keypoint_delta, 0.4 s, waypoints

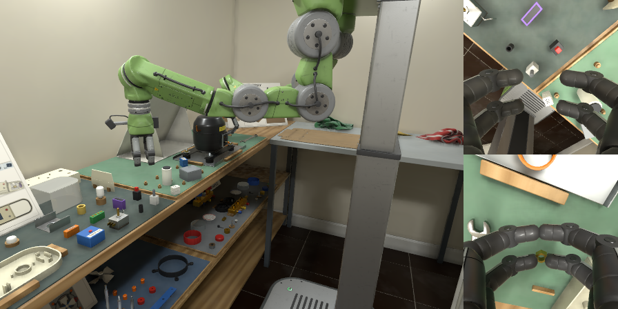R -16 379 1586, -1 100 1, -100 -1 6, 0, tips 18 -8 130, 18 5 130, -18 12 131, -18 -12 131. L -249 300 871, 0 100 3, -35 -2 94, 35, tips 18 26 131, 18 -25 131, -18 -26 131, -18 25 130. Base. Camera 1248, 1 29 96, 100 -2 0

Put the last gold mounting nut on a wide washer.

R562456423502500500502500497t500502499i500498499m500496498r500504498 L501500500498499504501499495t500500500i500500500m500500500r500500501 B500500500
